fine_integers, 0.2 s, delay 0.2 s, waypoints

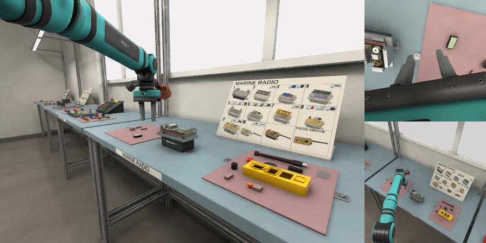R 634 393 97, 0 -1 -100, -46 89 -1, 44. Camera 277 -254 216, 64 75 -18, 76 -65 -1
63362,39308,9666,7444,-30515,116,4372

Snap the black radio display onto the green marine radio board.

62498,42366,8508,14485,-27865,-13,4372
